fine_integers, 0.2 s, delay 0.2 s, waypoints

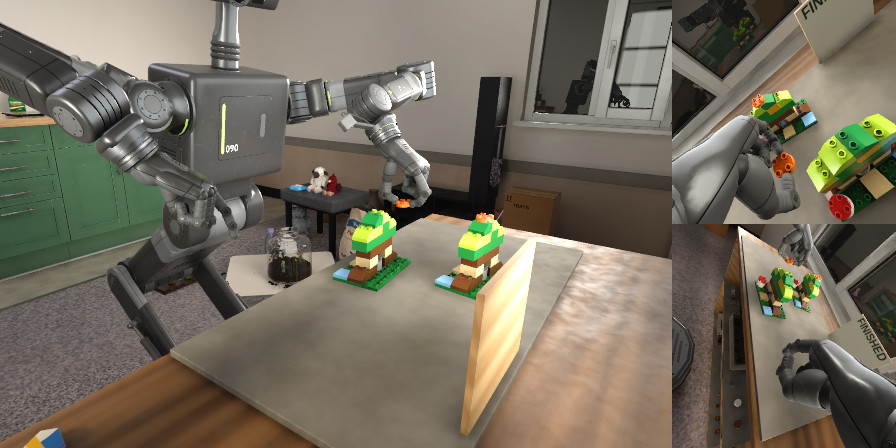R 342 -329 889, 1 0 -100, 57 82 0, 0, tips 33 78 94, 29 110 121, 5 41 64, -10 37 59, -22 38 55. L 476 84 873, 0 0 -100, -100 3 0, 16, tips 17 -25 107, 17 -67 108, 6 -44 65, -10 -41 58, -21 -42 53. Base. Camera 880 -691 1117, -57 76 -31, 80 60 1
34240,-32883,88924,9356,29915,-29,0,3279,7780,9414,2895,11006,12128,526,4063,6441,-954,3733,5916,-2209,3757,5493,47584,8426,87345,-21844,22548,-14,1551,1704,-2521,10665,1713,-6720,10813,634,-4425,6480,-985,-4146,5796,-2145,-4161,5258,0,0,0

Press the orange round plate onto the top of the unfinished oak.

34247,-32912,88900,9352,29899,-27,0,3262,7785,9505,2924,10944,12091,528,4065,6432,-958,3736,5903,-2201,3759,5488,45969,2005,89357,-22638,21742,14,31,1679,-2789,10506,1730,-6306,10553,635,-4434,6482,-1008,-4095,5794,-2045,-4077,5333,-1,-9,-3
